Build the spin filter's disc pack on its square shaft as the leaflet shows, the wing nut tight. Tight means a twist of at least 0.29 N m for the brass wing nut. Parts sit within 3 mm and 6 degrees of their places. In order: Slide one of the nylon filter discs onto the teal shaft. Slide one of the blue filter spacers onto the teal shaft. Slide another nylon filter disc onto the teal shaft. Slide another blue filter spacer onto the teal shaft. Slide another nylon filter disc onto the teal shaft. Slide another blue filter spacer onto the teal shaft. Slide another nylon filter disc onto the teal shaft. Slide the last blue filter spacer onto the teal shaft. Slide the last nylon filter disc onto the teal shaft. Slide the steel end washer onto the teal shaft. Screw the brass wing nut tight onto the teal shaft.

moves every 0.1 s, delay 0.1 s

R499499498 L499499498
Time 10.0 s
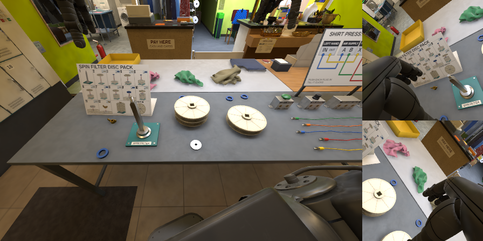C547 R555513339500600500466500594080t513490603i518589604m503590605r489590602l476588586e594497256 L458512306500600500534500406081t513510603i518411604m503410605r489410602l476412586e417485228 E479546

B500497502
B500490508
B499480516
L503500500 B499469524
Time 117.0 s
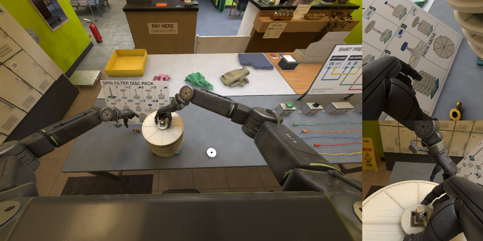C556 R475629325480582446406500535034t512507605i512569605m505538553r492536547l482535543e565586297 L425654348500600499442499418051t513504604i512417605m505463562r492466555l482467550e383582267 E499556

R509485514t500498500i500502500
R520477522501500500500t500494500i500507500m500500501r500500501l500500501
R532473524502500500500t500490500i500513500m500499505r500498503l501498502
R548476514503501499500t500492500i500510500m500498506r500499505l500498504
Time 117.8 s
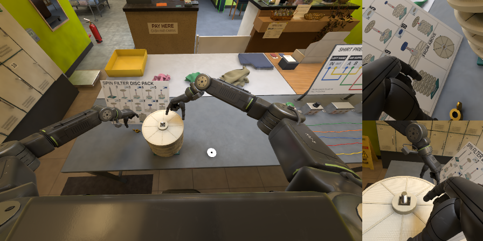C556 R494619331480584450407500537050t512496605i512582605m505536560r492534551l482533546e579580295 L425654348500600499442499418051t513504604i512417605m505463562r492466555l482467550e384582266 E499556

R573504474505502498500l500500501
R569515474504501497500r500500502l500500501 L500499499
R564527476504501497500l500500501e544496459
R556542479504501497500l500500501e533501463
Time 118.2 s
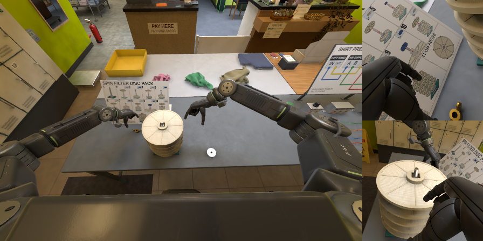C556 R517620324481588456408500540050t512496605i512582605m505536562r492534553l482533548e599579282 L425654348500600499442499418051t513504604i512417605m505463562r492466555l482467550e383582267 E499556

R548553481505502498500r500500501l501500502e524506467
R543561484505502498500e516511471
R539564485505502498500e511513475
R537566485505502497500
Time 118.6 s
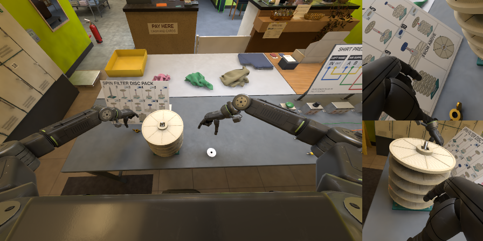C556 R533635318482590461409500541050t512496605i512582605m505536563r492534555l482533549e608580271 L425654348500600499442499418051t513504604i512417605m505463562r492466555l482467550e383582267 E499556

R534566485505502497500
R529565486505502497500
R522562488505502498500
R514554490
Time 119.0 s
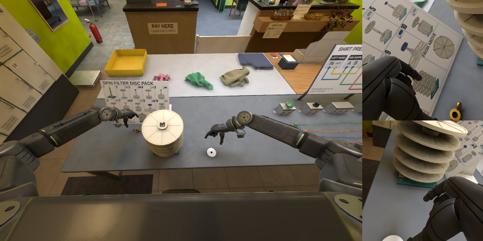C556 R544656314484593466410500543050t512496605i512582605m505536563r492534555l482533550e609585264 L425653348500600499442499418051t513504604i512417605m505463562r492466555l482467550e383582267 E499556

R507543492
R503527495
R501514497501500499500
hold
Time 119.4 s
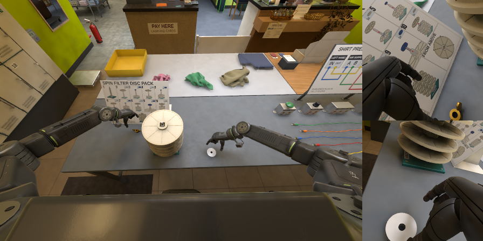C556 R547671311484594468410499544050t512496605i512582605m505536563r492534555l482533550e606592262 L425653348500600499442499418051t513504604i512417605m505463562r492466555l482467550e383582267 E499556

hold
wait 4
R499499500
hold
hold
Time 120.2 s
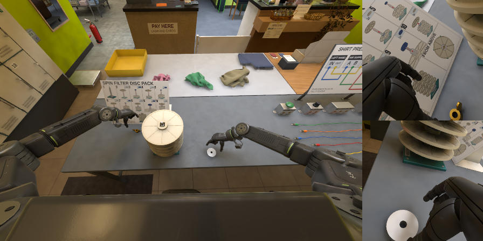C556 R548672311485594469410500544050t512496605i512582605m505536563r492534555l482533550e606592262 L425653348500600499442499418051t513504604i512417605m505463562r492466555l482467550e383582267 E499556

hold
R499506496t500501500i500498500
R498513493t500504500i500495500
R496521490
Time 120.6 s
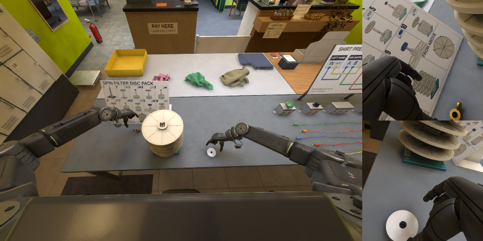C556 R547673311485594469410500544050t512496605i512582605m505536563r492534555l482533550e606592262 L425653348500600499442499418051t513504604i512417605m505463562r492466555l482467550e383582267 E499556

R496525489t500503500i500496500
R497524491t500503500i500496500
R498520493t500503500i500496500e491509501
R499512496i500496500
